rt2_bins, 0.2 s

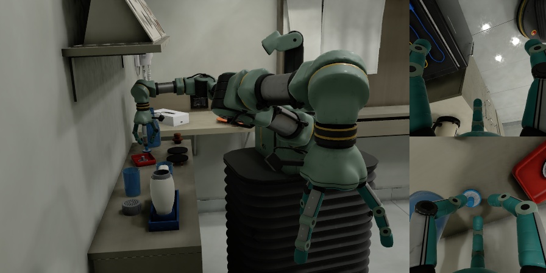R 456 -593 51, 0 0 -100, 91 41 0, 37, tips 0 -27 146, 23 13 146, -23 14 146. L 268 635 223, 0 0 -100, 0 -100 0, 142, tips 0 82 147, 71 -41 147, -71 -41 147. Base. Camera 579 1128 545, -22 -94 -27, -97 24 -4

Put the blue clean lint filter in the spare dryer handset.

0 127 123 124 129 129 104 188 128 128 128 128 128 128 128 128 128 128 128 128 128 128 128 0 128 128 128 128 128 128 128 128 128 128 128 128
